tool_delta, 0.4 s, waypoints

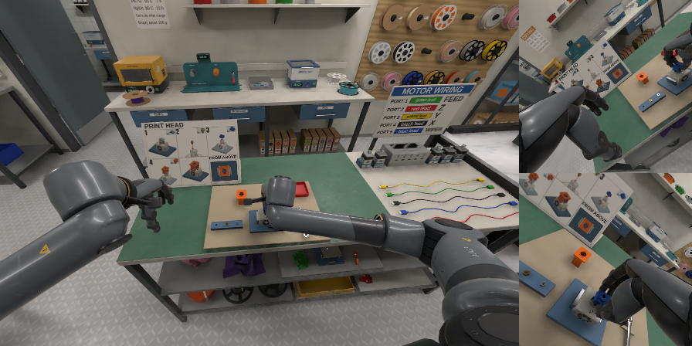R 29 562 456, -1 100 1, -8 -1 100, 23, tips 17 27 124, 25 66 125, 6 66 125, -13 40 67. L -249 403 308, 0 100 0, 6 0 -100, 68, tips 17 -5 124, 27 -89 125, 6 -89 124, -13 -40 67. Camera 668, 0 66 75, 100 0 0

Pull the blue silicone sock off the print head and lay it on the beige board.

R500499500500500500482t502518495i499487496m500489496r500500497 L500500500500500500501t500501500i500500500m500500500r500500500
